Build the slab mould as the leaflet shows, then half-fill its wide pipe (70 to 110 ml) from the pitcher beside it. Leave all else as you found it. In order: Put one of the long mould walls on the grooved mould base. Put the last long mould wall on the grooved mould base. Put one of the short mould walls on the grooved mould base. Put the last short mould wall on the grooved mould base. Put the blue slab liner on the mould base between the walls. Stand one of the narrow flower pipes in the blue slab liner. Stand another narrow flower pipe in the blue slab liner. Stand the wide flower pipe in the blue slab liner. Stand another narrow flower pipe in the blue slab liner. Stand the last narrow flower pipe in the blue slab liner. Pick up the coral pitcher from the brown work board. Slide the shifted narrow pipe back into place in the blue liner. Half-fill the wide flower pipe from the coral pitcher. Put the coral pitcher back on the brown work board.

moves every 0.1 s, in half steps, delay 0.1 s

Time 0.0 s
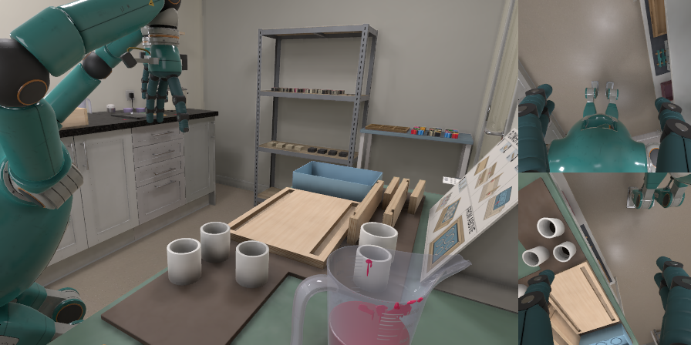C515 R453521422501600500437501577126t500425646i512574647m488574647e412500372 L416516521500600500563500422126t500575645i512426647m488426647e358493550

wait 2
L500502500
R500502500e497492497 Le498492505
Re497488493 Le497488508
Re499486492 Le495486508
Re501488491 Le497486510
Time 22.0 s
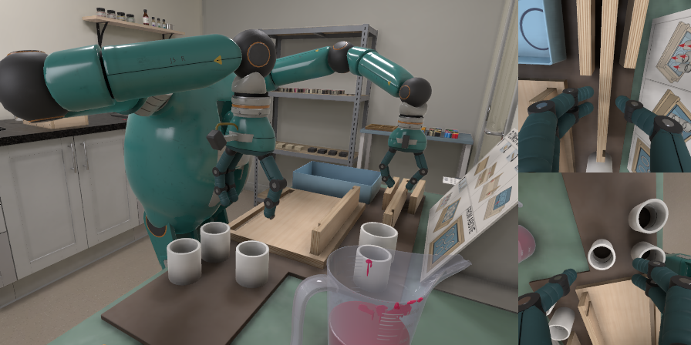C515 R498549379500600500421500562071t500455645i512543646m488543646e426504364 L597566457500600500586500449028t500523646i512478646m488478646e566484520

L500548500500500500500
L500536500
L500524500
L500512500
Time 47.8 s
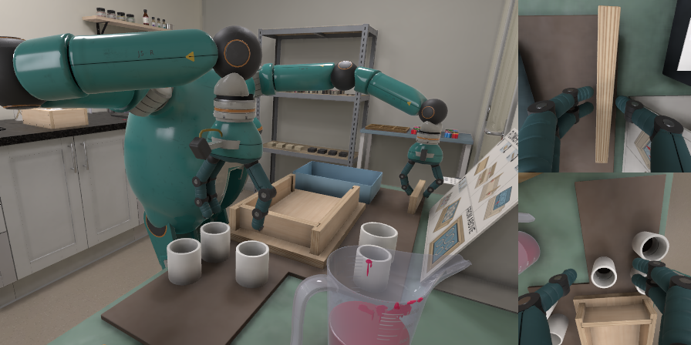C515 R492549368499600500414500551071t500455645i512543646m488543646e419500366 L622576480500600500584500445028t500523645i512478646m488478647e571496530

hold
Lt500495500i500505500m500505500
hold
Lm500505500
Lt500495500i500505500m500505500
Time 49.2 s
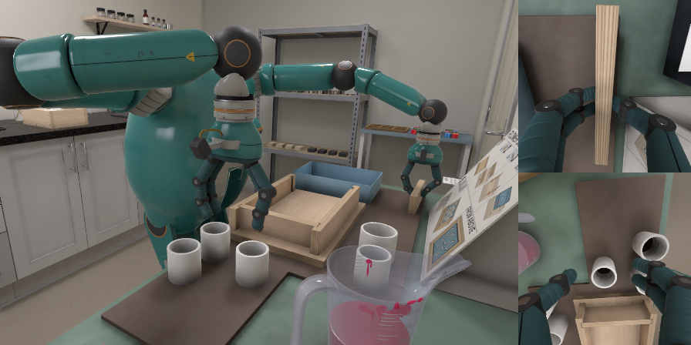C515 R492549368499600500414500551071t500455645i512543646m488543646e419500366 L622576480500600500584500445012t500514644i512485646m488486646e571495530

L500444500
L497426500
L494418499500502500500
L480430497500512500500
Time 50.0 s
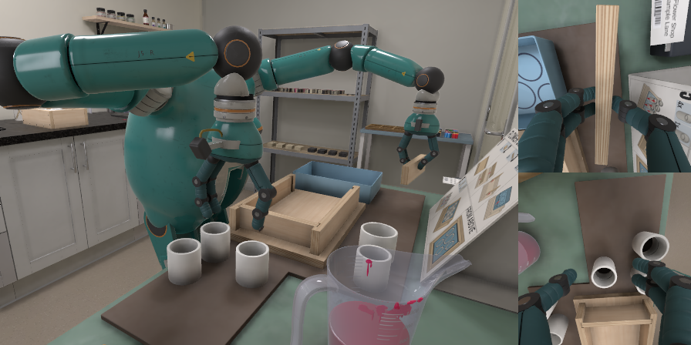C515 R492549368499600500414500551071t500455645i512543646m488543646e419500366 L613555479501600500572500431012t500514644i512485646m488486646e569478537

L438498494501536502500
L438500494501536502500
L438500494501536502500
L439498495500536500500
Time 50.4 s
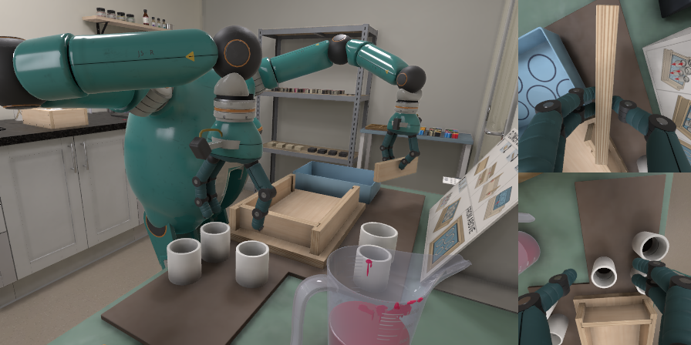C515 R492549368499600500414500551071t500455645i512543646m488543646e418500366 L599555478500600501551501414012t500514644i512485646m488486646e567473541

L438498494501536502500
L438498494501536502500
L438500494501536502500
L439500495501536502500e493484500
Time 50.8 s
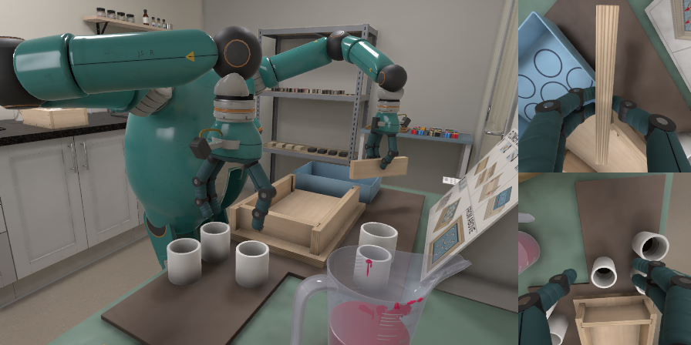C515 R492549368499600500414500551071t500455645i512543646m488543646e419500366 L586555477501600502526502403012t500514644i512485646m488486646e567471543

L438500494501536502500
L438498494500536500500
L438500494501536502500
L439498495501536502500
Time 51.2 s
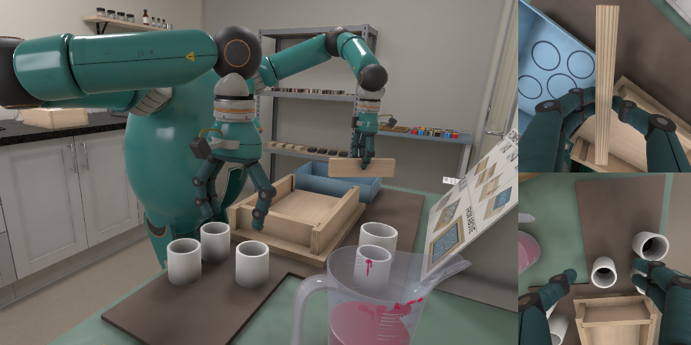C515 R492549368499600500414500551071t500455645i512543646m488543646e419500366 L573555476501600503499503400012t500514644i512485646m488486646e565468543

L439500495503534500500
L438500494500534500500
L437500492501536502500
L440500493501536502500
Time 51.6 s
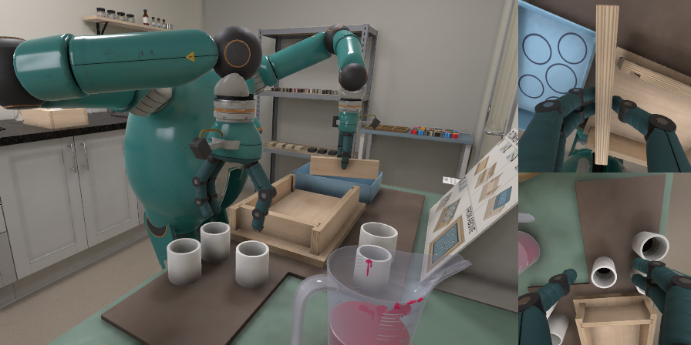C515 R492549368499600500414500551071t500455645i512543646m488543646e419500366 L559555475502600503473503404012t500514644i512485646m488486646e564466540

L441502494501534502500e492488479
L452506496500528500500e493490480
L469510498500518500500
L484510499500508500500
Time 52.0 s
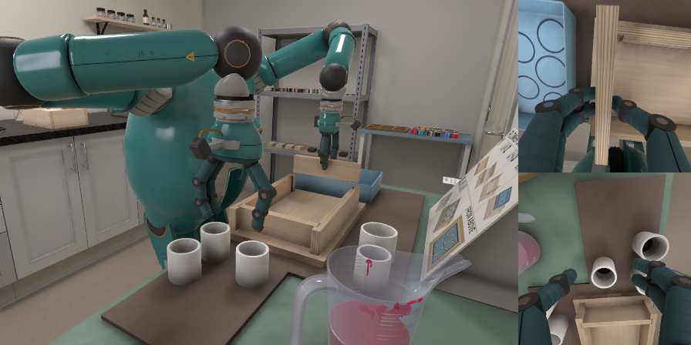C515 R492549368499600500414500551071t500455645i512543646m488543646e419500366 L548556473503600503452504412012t500514644i512485646m488486646e563465536

hold
L500502500
hold
hold
L500500500500502500500t500472484i500525488m500526487
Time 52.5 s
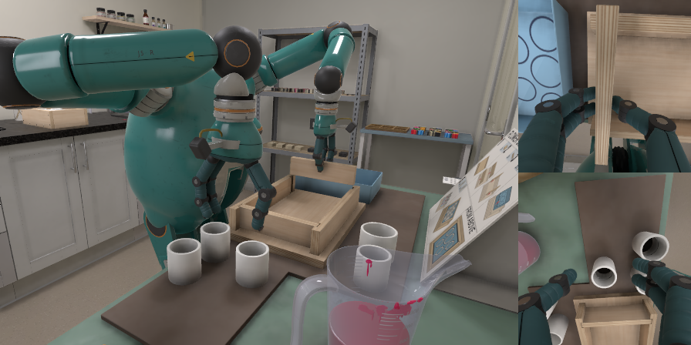C515 R492549368499600500414500551071t500455645i512543646m488543646e418500366 L547557473503600504450504413012t500514644i512485646m488486646e563465536

hold
hold
L500504500
L498506501503502500500
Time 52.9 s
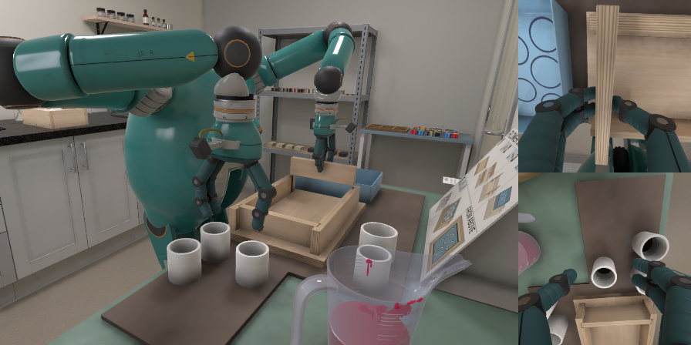C515 R492549368499600500414500551071t500455645i512543646m488543646e419500366 L547557473503600503450504414012t500514644i512486646m488486646e563466536

L498508501
L499506498
L500506500
L500506500
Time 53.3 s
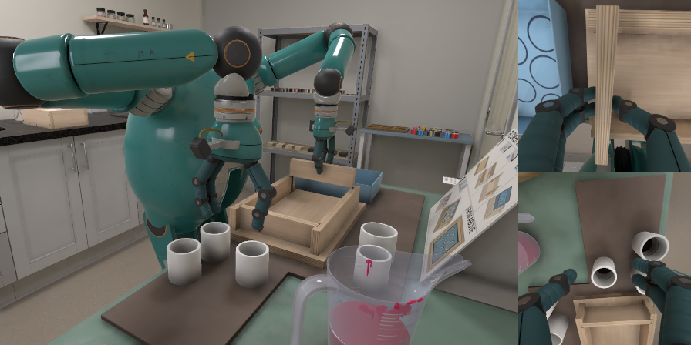C515 R492549368499600500414500551071t500455645i512543646m488543646e419500366 L547559473502600505449505414012t500514644i512486646m488486646e564467534

L500506500
L500504500
L500502500
hold
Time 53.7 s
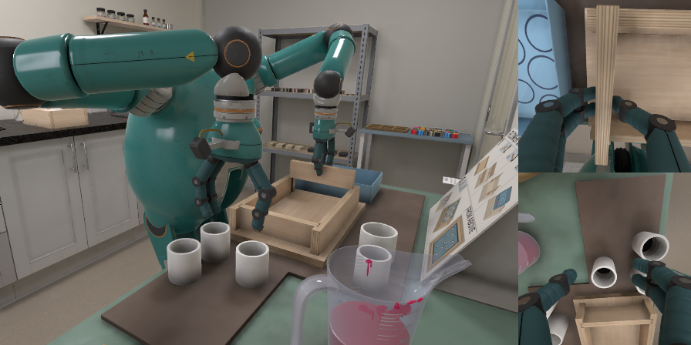C515 R492549368499600500414500551071t500455645i512543646m488543646e419500366 L547560473502600505449505414012t500514644i512486646m488486646e564467534

hold
L500500500
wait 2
L500506500499500498500
L500514500
L500522500
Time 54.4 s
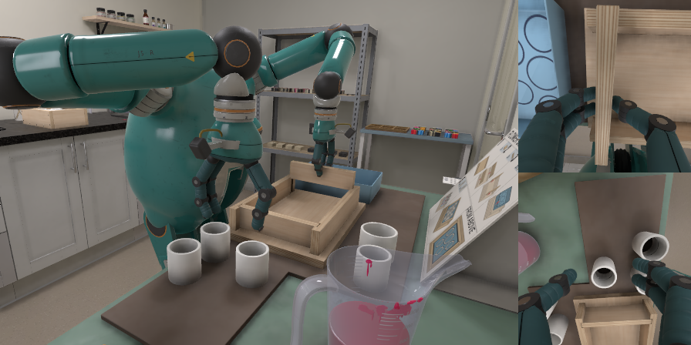C515 R492549368499600500414500551071t500455645i512543646m488543646e419500366 L547562473503600504449505414012t500514644i512486646m488486646e564468534

L500526500
L500530500
L500530500
L500530500
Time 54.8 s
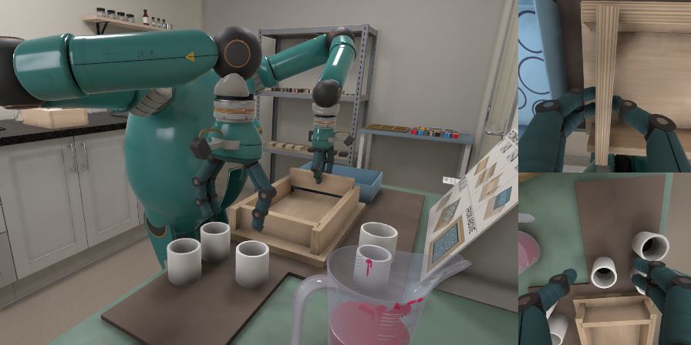C515 R492549368499600500414500551071t500455645i512543646m488543646e419500366 L547568473503600504449505414012t500514644i512486646m488486646e565471532

L500528500
L500522500
L500518500
L504510499
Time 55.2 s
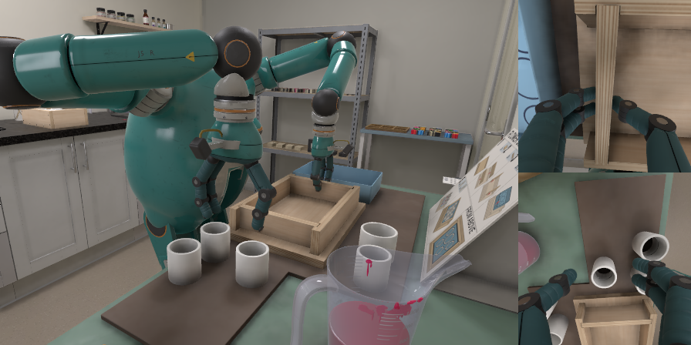C515 R492549368499600500414500551071t500455645i512543646m488543646e419500366 L547573473503600504449505414011t500514644i512486646m488486646e566474530

L508506497
L508506497
hold
L498506501
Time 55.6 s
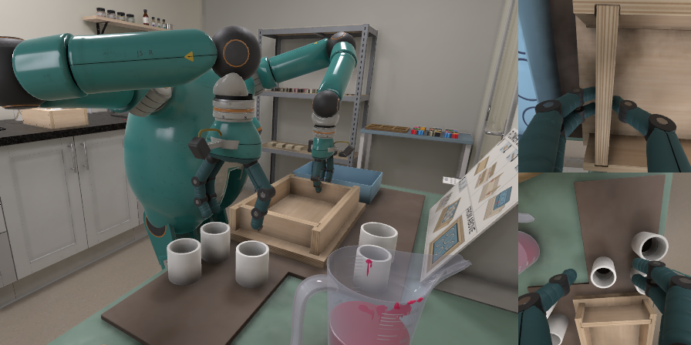C515 R492549369500600500414500551071t500455645i512543646m488543646e419500366 L547573473503600504449505414011t500514644i512486646m488486646e566474530

L490506507t500472485m500526486
L490506507
hold
L498506501
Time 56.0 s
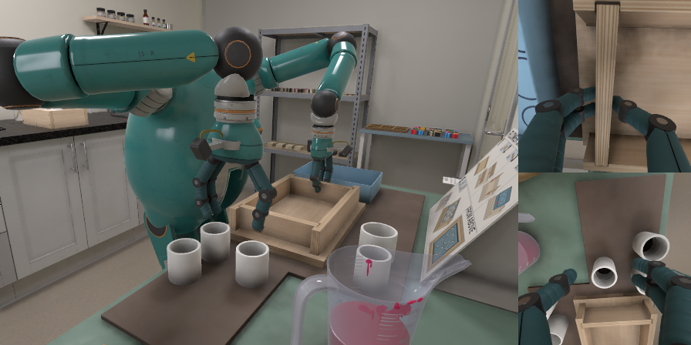C515 R492549368499600500414499551071t500455645i512543646m488543646e419500366 L547573473504600504449505414011t500514644i512486646m488486646e566474530

L504508499e498500494
L506510498
L504512499
hold
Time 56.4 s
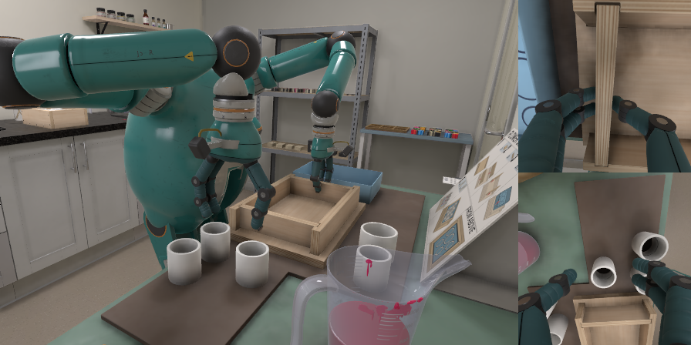C515 R492549369500600500414500551071t500455645i512543646m488543646e419500366 L547573473503600504449505414011t500514644i512486646m488486646e565474530

hold
R506504505500498500500 L503506500t500485494i500513495m500514495
R512508513 L503502500t500499500i500501500m500501500
R522514526499496498500 L504500499t500501500i500499500m500499500
R529520539499494498500 L504498499t500502500i500498500m500498500
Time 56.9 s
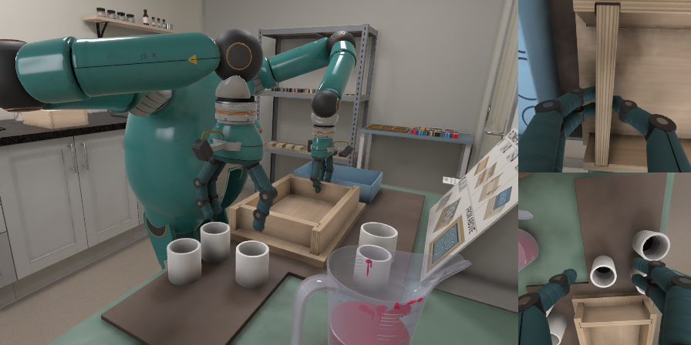C515 R494550370500600500413500550071t500455645i512543646m488543646e421503365 L547573473503600504449505414014t500516645i512485646m488485646e566473530

R531526542500494500500 L502490499t500503500i500497500m500497500
R529530539500496500500e532524496 L502478499t500508500i500492500m500491500
R519526526 L500456500t500518500i500484500m500483500
R508520514500498500500 L503440508t500524500i500477500m500477500
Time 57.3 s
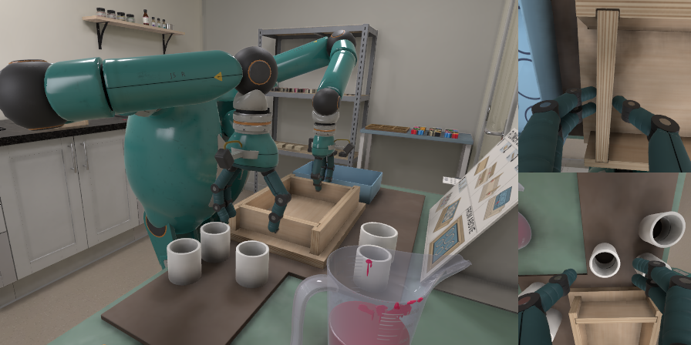C515 R500556379500600499412501547071t500455645i512543646m488543646e427508364 L548569473503600504449505414025t500522645i512479646m488479646e565471532

R502512506 L519446536498498501500t500527500i500473500m500473500
L539464563t500527500i500471500m500472500
L551484582498500501500t500528500i500474500m500474500
L553496588498500501500t500518501i500480500m500480500e499500603
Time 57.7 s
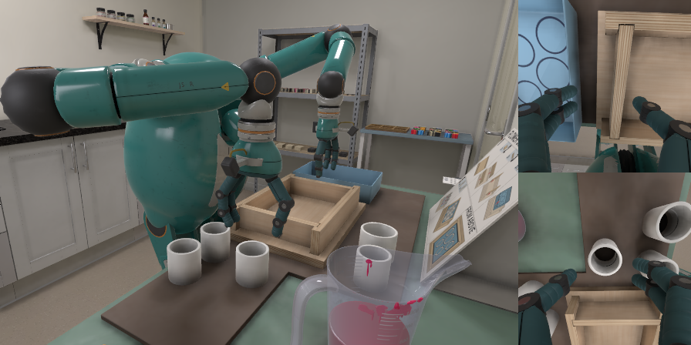C515 R500558380500600499411500546071t500455645i512543646m488543646e428509364 L553559482503600503450504414089t500554646i512448647m488448647e565467549

L553500588497500502500t500511500e492504603
L552500586t500505500
L546502578500498503500
L539506566t500501500
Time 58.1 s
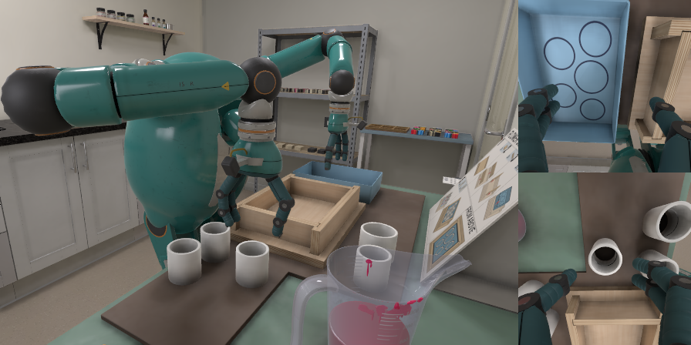C515 R500558380500600499411500546071t500455645i512543646m488543646e428509364 L564559501501600501450501414120t500569646i512432647m488432647e563469570

L527508543
L514510522500500500500t500499500
L506508508
hold
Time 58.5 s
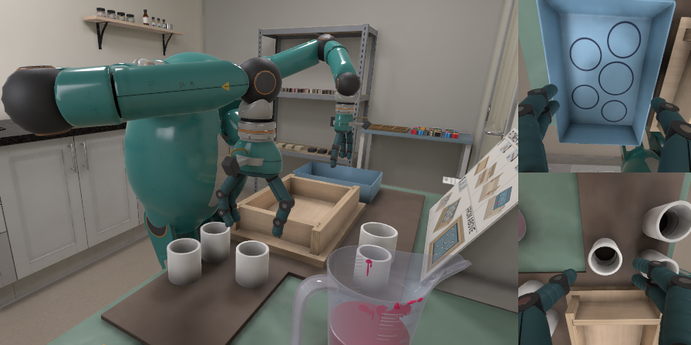C515 R500558380500600499411500546071t500455645i512543646m488543646e428509364 L569561509500600500450500413120t500569646i512432647m488432647e561471576

hold
hold
L500510500
L500520500
L497536500
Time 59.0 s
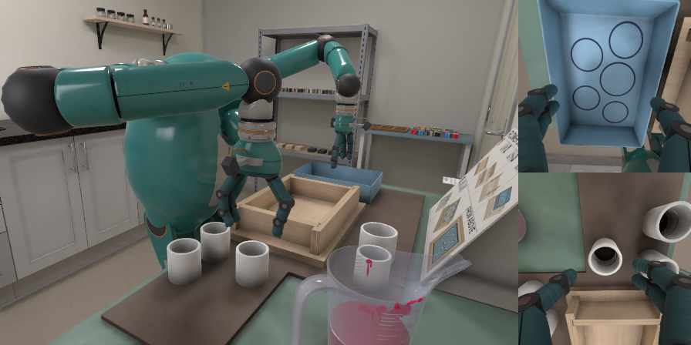C515 R500558380500600499411500546071t500455645i512543646m488543646e428509364 L569562509500600501450501413120t500569646i512432647m488432647e562472576

L497546500
L499552498e514516482
L500548500e512514483
L500538500
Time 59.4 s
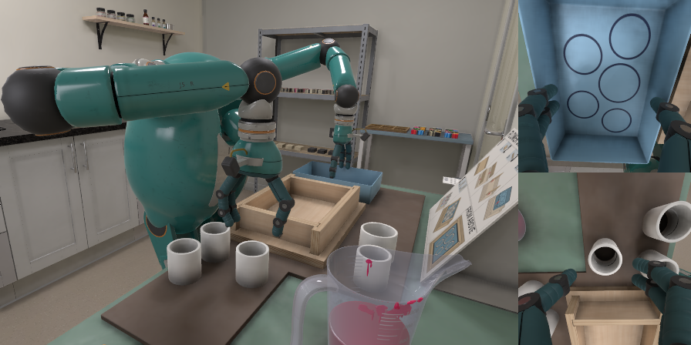C515 R500558380500600499411500546071t500455645i512543646m488543646e428509364 L569572509500600501450501413120t500569646i512432647m488432647e565476572

L500524500
L500512500
hold
R500502500 L500500500
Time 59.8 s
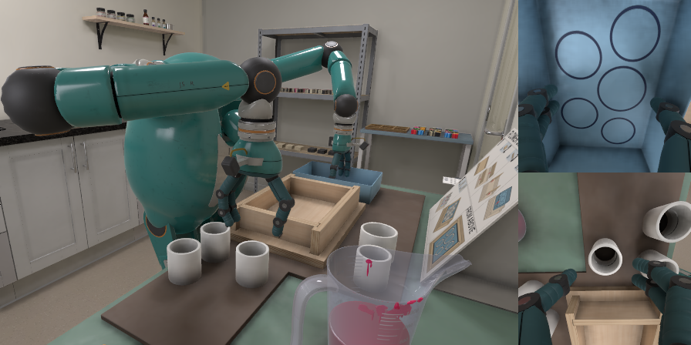C515 R500558380500600499411500546071t500455645i512543646m488543646e428509364 L569576509500600501450501413120t500569646i512432647m488432647e566477571

hold
Lt500507499i500494499m500493499
Lt500514495i500486495m500485495
Lt500516493i500482493m500482492
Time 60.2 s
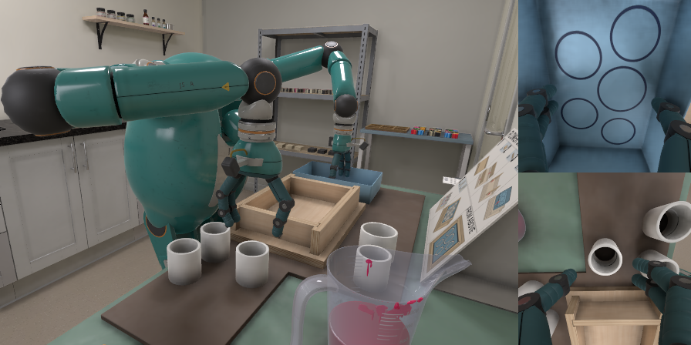C515 R500558380500600499411500546071t500455645i512543646m488543646e428509364 L569576509500600501450501413126t500575645i512427646m488426646e566477571

Lt500515492i500484493m500483492
Lt500517489i500484491m500481489
Lt500520487i500478486m500478486
Lt500522485i500478486m500478486
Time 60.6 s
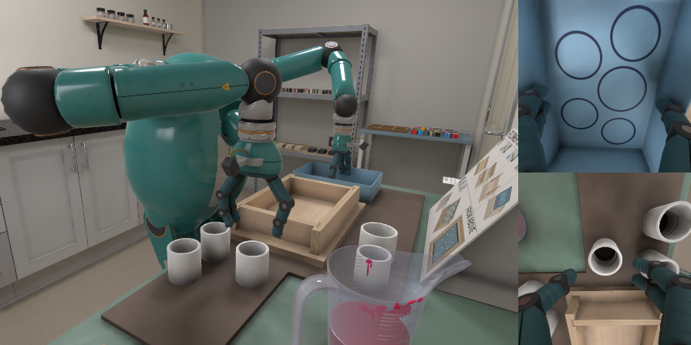C515 R500558380500600499411500546071t500455645i512543646m488543646e428509364 L569576509500600500450500413126t500575643i512421643m488421644e566477571

Lt500524485
Lt500526484m500478486
Lt500530482m500478486
hold
hold
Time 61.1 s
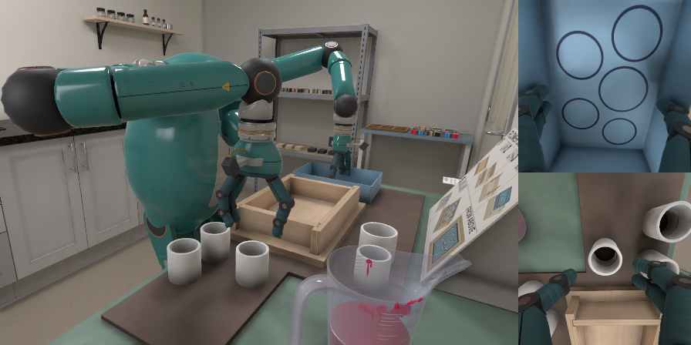C515 R500558380500600499411500546071t500455645i512543646m488543646e428509364 L569577509500600501450501413126t500577643i512423644m488423644e566477571

L500488500
L500472500
L500448500
L500426500
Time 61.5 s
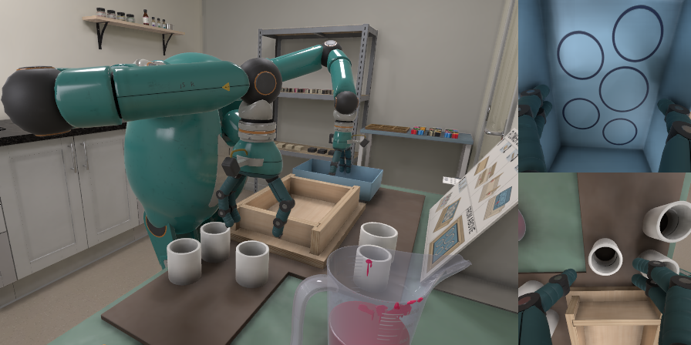C515 R501558380500600499411500546071t500455645i512543646m488543646e428509364 L569571509500600501450501413126t500577642i512423644m488423644e564475573

L500412497e475462523
L498412494500496500500e476460518
L488430477500484500500
L476460461501472502500
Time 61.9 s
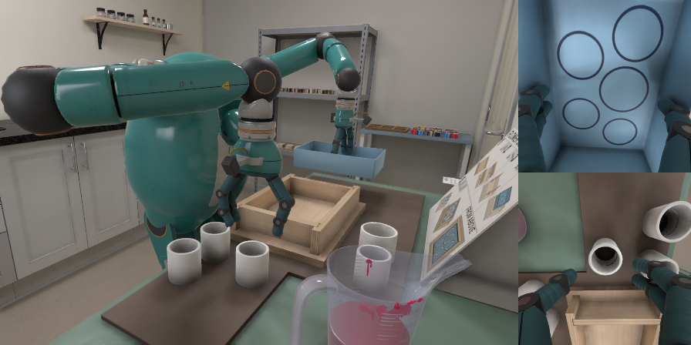C515 R500558380500600499411500546071t500455645i512543646m488543646e428509364 L568554507500600500455500411126t500577642i512423644m488424644e560468576

L471478447500466500500
L468492444500464500500
L467498445500464500500
L467500445500462500500e503482438
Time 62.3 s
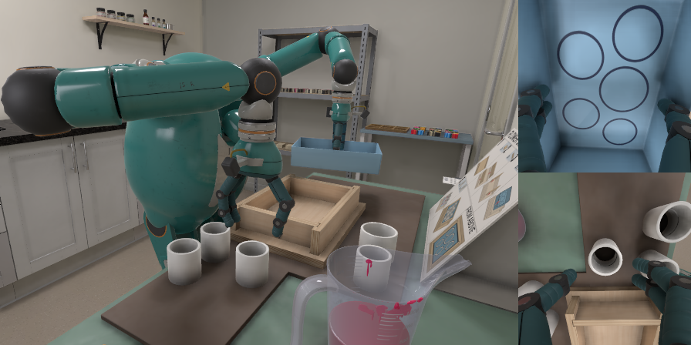C515 R500558380500600499411500546071t500455645i512543646m488543646e428509364 L561551496500600501480501402126t500577642i512423644m488424644e562464564

L467498445498462501500e501484437
L467498445498464501500e498484437
L467500445500464500500
L467496445500462500500
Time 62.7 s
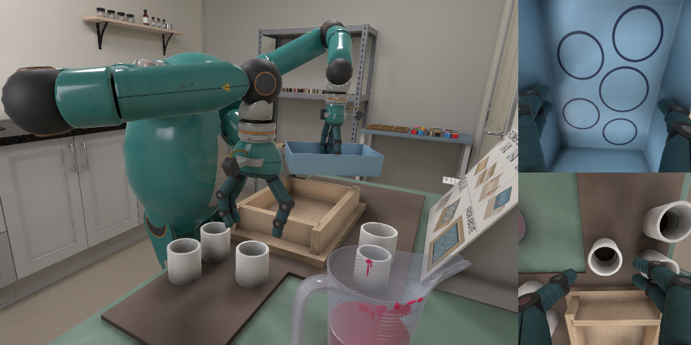C515 R500558380500600499411500546071t500455645i512543646m488543646e428509364 L554552484500600501508501400126t500577642i512423644m488424644e562461550

L467498445498462501500
L467498445500462500500
L467498445500462500500
L467498445499464498500
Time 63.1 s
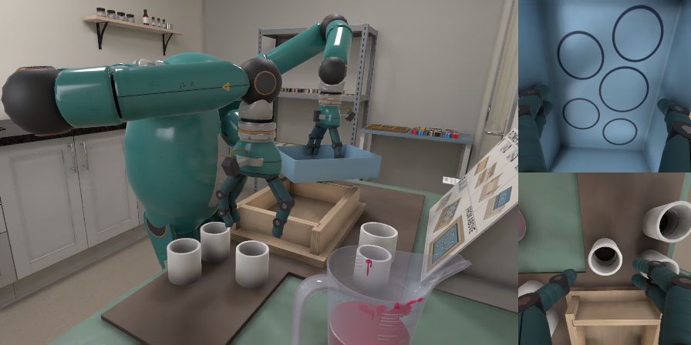C515 R500558380500600499411500546071t500455645i512543646m488543646e428509364 L547551472500600501536501407126t500577642i512423644m488424644e560459537

L467498445499464498500
L468498444500462500500e475488439
L468498444498462501500
L467498445498464501500
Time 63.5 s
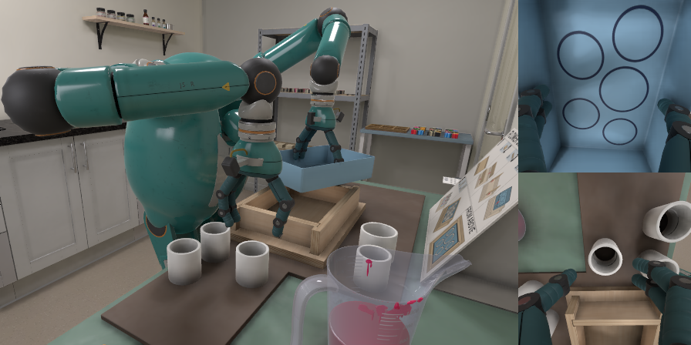C515 R500558380500600499411500546071t500455645i512543646m488543646e428509364 L540551460500600500561500421126t500577642i512423644m488424644e555457523

L468498447500464500500
L468498447500462500500
L468502447500464500500
L470508450500468500500
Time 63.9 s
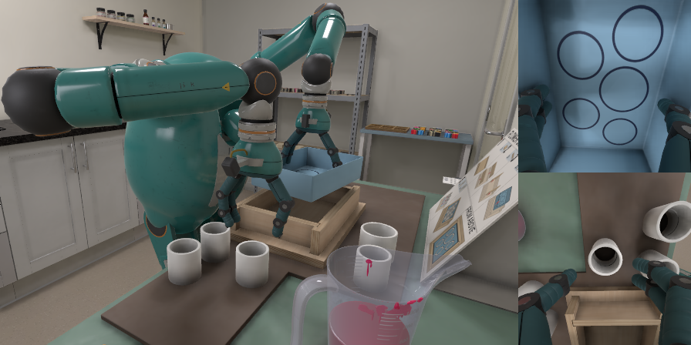C515 R500558380500600499411500546071t500455645i512543646m488543646e428509364 L533552448500600500580500441126t500577642i512423644m488424644e549457511

L481514467500478500500
L491518484499490498500
L498512497
L500504500498500501500
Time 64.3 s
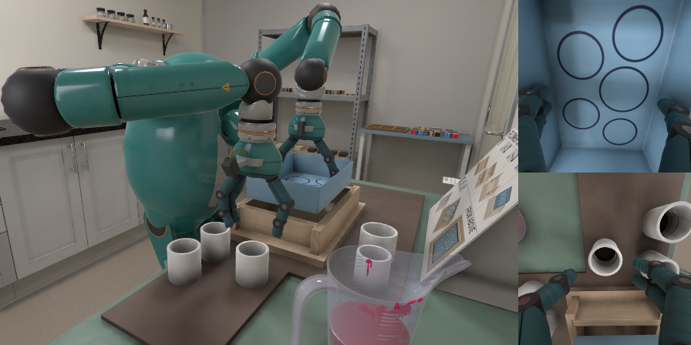C515 R500558380500600499411500546071t500455645i512543646m488543646e428509364 L530555443501600500586500450126t500577642i512423644m488424644e546459505

hold
L500498500500500500500
hold
hold
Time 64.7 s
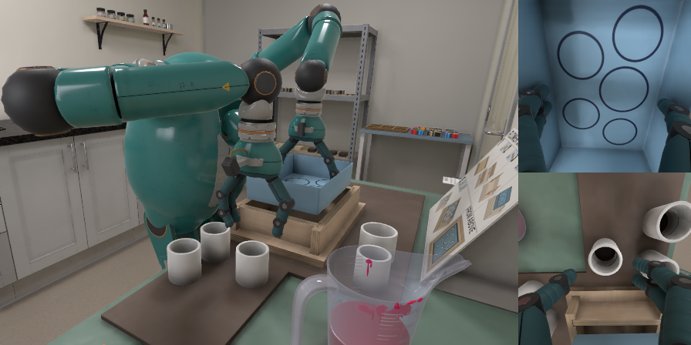C515 R500558380500600499411500546071t500455645i512543646m488543646e428509364 L530555443500600500586500450126t500577642i512423644m488424644e546459506

L498504504501500502500
L496510508
L496512505
L498510501
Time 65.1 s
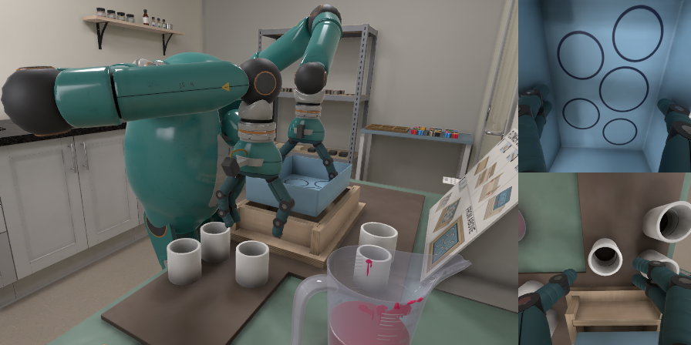C515 R500558380500600499411500546071t500455645i512543646m488543646e428509364 L530557444500600501586501450126t500577642i512423644m488424644e546460505

L500508500
L500506500
L500506500
L500506500
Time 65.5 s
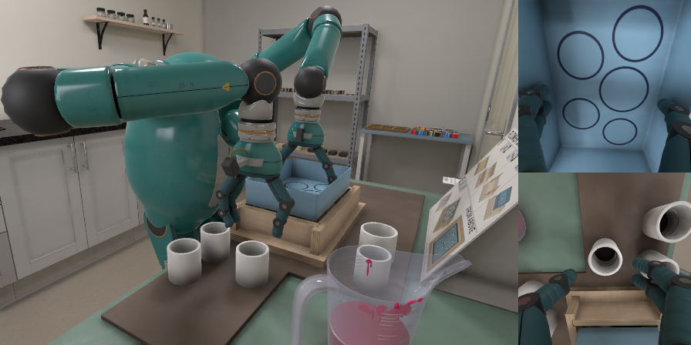C515 R500558380500600499411500546071t500455645i512543646m488543646e428509364 L530559444499600501586501450126t500577642i512423644m488423644e547461505

L500506500
hold
hold
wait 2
L500512500
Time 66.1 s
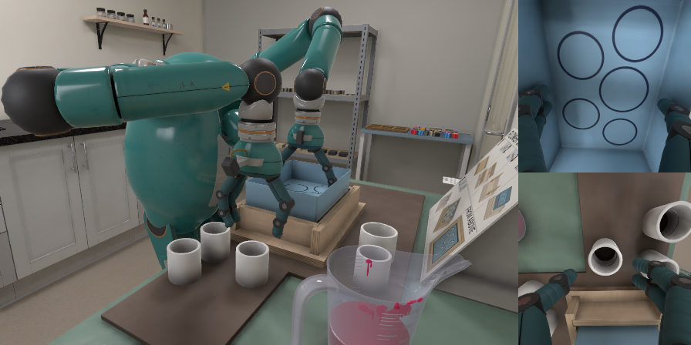C515 R500558380500600499411500546071t500455645i512543646m488543646e428509364 L530560444499600501586501450126t500577642i512423644m488424644e547461504

L497524500
L497534500
L500534500
L500532500
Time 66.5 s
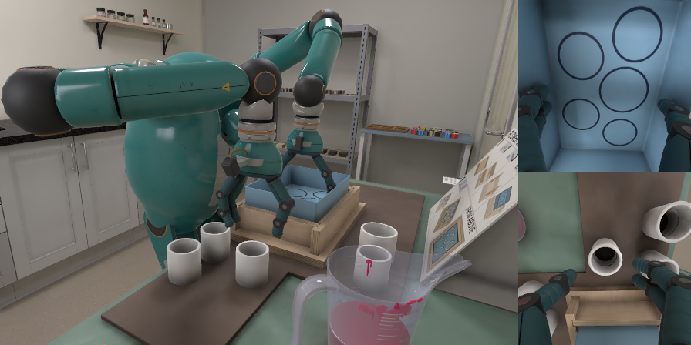C515 R500558380500600499411500546071t500455645i512543646m488543646e428509364 L529566444499600501586501450126t500577642i512424645m488424644e547465502

L500526500
L500520500
L500514500500502500500
L500508500
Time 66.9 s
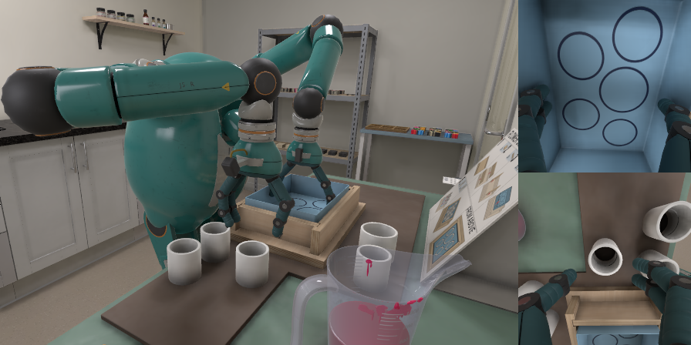C515 R500558380500600499411500546071t500455645i512543646m488543646e428509364 L530572444499600501587501450126t500577642i512424645m488424644e547468500

hold
L498502501
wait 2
R500506500 L498500501t500492503i500510502m500510502
R500516500 Lt500491503
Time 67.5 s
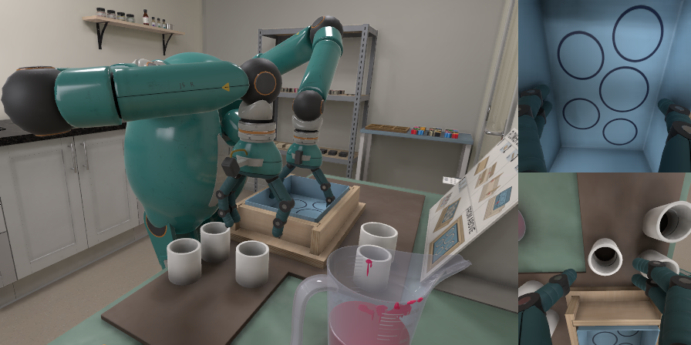C515 R500558380500600499411500546071t500455645i512543646m488543646e428509364 L530572444500600501586501449126t500578642i512424645m488424644e547468500

R500530500 L500498500m500510502
R498542501500498500500 L502496499t500493502i500508501m500508501
R498548501500492500500 L500486500t500496501
R500544500499488498500 L500474500
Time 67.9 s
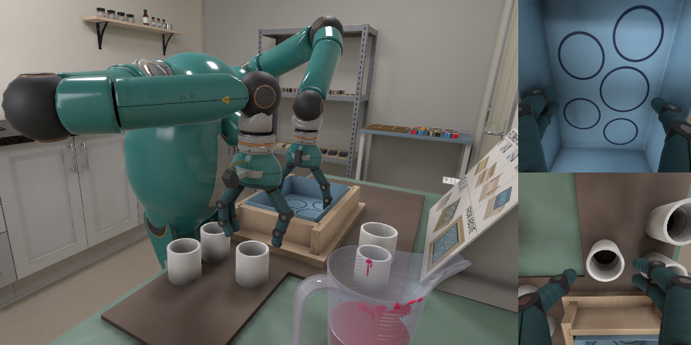C515 R500566380500600499411500545071t500455645i512543646m488543646e428513364 L529572444499600501586501449117t500568645i512435646m488435646e547467500

R500532500499490498500 L500456500t500497500
R500520500500492500500 L500444500t500500501i500501500m500502500
R500510500 L500450500t500488502i500511502m500511502
L500466500t500498499i500501500m500500501
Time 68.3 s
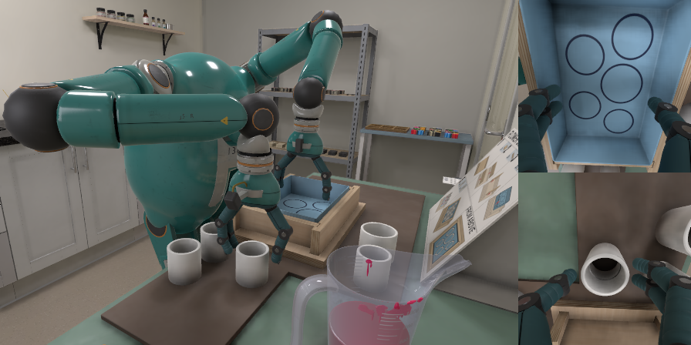C515 R500572380500600499408500538071t500455645i512543646m488543646e427515365 L529562444500600500586501449112t500566646i512437646m488438646e547462504

L500486500t500500499i500498500m500498500
L500494500i500495499
hold
L500500500
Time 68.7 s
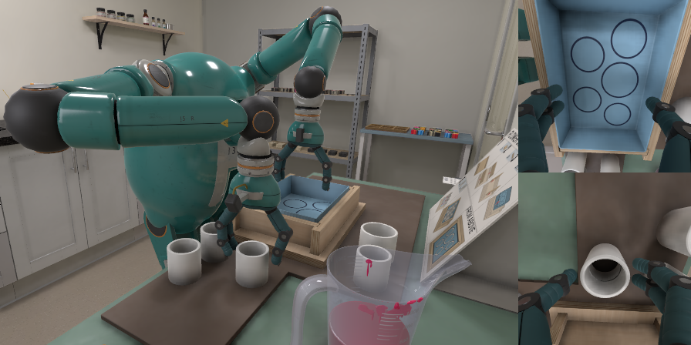C515 R500572380500600499408500538071t500455645i512543646m488543646e427515365 L529559444499600501586501449109t500564646i512438647m488438647e547461505

Rt500504500i500496500m500496500
Rt500512500i500488500m500488500
Rt500509500i500493500m500493500
Rt500502500i500498500m500498500
Rt500502500i500498500m500498500
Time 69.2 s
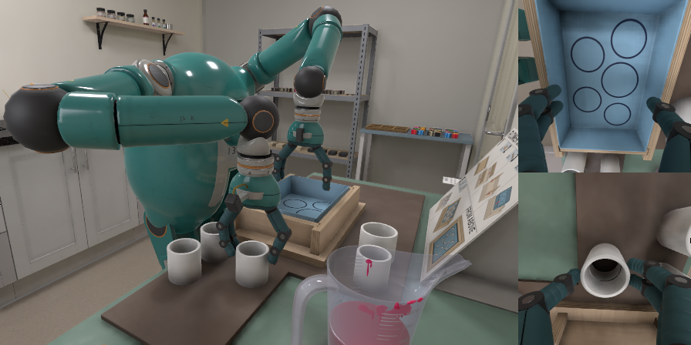C515 R500572380500600499408500539056t500463645i512536646m488536646e427515365 L529559444499600501586501449110t500564646i512437647m488437647e547461505

Rt500516497i500487498m500488498
Rt500529491i500477495m500477495
Rt500534488i500474493m500474493
R500498500t500529490i500477494m500477494 L501498502
